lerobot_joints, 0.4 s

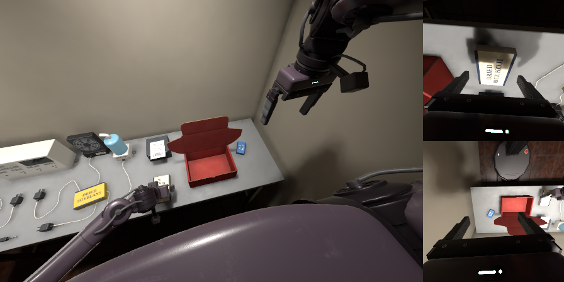R joints 11 140 15 130 -68 53 144, 333 -293 471, 0 0 -100, 0 100 0, 110. L joints 7 46 -49 115 -25 -63 80, 405 139 54, 45 -4 -89, 9 100 1, 110. Torso joints 878. Base. Camera 123 -22 740, 56 -18 -81, -30 -95 0
{"right_j1.pos": 10.6, "right_j2.pos": 140.5, "right_j3.pos": 15.4, "right_j4.pos": 130.0, "right_j5.pos": -67.9, "right_j6.pos": 53.3, "right_j7.pos": 143.6, "right_grip.pos": 100, "left_j1.pos": 6.6, "left_j2.pos": 45.6, "left_j3.pos": -49.4, "left_j4.pos": 114.9, "left_j5.pos": -24.5, "left_j6.pos": -62.7, "left_j7.pos": 80.0, "left_grip.pos": 100, "t1.pos": 877.8, "forward.pos": 0.0, "left.pos": 0.0, "turn_left.pos": 0.0}

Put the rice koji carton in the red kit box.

{"right_j1.pos": 10.7, "right_j2.pos": 140.4, "right_j3.pos": 15.4, "right_j4.pos": 130.1, "right_j5.pos": -67.9, "right_j6.pos": 53.3, "right_j7.pos": 143.6, "right_grip.pos": 100, "left_j1.pos": 9.9, "left_j2.pos": 43.6, "left_j3.pos": -54.8, "left_j4.pos": 107.6, "left_j5.pos": -17.1, "left_j6.pos": -58.7, "left_j7.pos": 75.3, "left_grip.pos": 88, "t1.pos": 877.9, "forward.pos": 0.0, "left.pos": 0.0, "turn_left.pos": 0.0}
